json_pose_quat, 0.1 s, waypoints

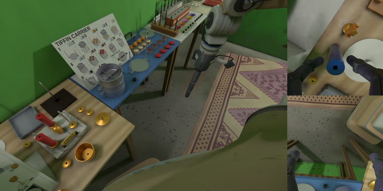R 300 -386 230, 0 1 -100, -49 87 1, 126, tips 0 -74 146, 0 74 147. L 436 461 73, 0 0 -100, 50 87 0, 42, tips 0 29 146, 0 -29 147. Base. Camera 85 -35 624, 52 -28 -81, -48 -88 0
{"right": {"position": [0.300, -0.386, 0.230], "rotation": [0.001, 0.256, -0.967, -0.003], "gripper": 0.126, "thumb": [0.000, -0.074, 0.146], "index": [0.000, 0.074, 0.147]}, "left": {"position": [0.436, 0.461, 0.073], "rotation": [0.000, -0.259, -0.966, -0.001], "gripper": 0.042, "thumb": [0.000, 0.029, 0.146], "index": [0.000, -0.029, 0.147]}, "base": [0.000, 0.000, 0.000]}

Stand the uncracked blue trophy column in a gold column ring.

{"right": {"position": [0.300, -0.386, 0.229]}, "left": {"position": [0.436, 0.460, 0.072], "gripper": 0.038, "thumb": [0.000, 0.024, 0.146], "index": [0.000, -0.023, 0.147]}, "base": [0.000, 0.000, -0.001]}
